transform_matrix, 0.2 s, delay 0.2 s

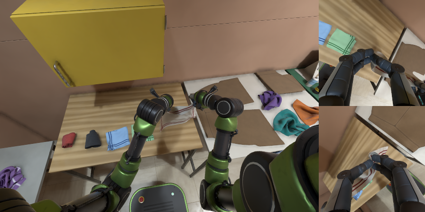R 505 -265 1073, 50 -2 -87, -65 -68 -35, 0, tips 0 -6 142, 12 8 145, -12 7 144. L 512 -88 1072, 50 -2 -87, 41 -87 26, 0, tips 0 3 143, 12 -4 144, -12 -7 146. Base. Head -9 54. Camera 105 -12 1654, 57 -9 -81, -15 -99 0
right matrix: 0.578 -0.649 0.495 0.505 -0.737 -0.675 -0.025 -0.265 0.350 -0.351 -0.869 1.073; gripper: 0.000; thumb: 0.000 -0.006 0.142; index: 0.012 0.008 0.145; middle: -0.012 0.007 0.144
left matrix: 0.763 0.411 0.499 0.512 0.486 -0.873 -0.025 -0.088 0.426 0.262 -0.866 1.072; gripper: 0.000; thumb: 0.000 0.003 0.143; index: 0.012 -0.004 0.144; middle: -0.012 -0.007 0.146
base: 0.000 0.000 0.000
head: -0.152 0.951

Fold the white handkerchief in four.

right matrix: 0.578 -0.649 0.495 0.505 -0.737 -0.675 -0.024 -0.265 0.350 -0.351 -0.869 1.073; thumb: 0.000 0.000 0.140; index: 0.012 0.003 0.142; middle: -0.012 0.002 0.142
left thumb: 0.000 -0.003 0.140; index: 0.012 0.000 0.142; middle: -0.012 0.000 0.143
head: -0.152 0.949
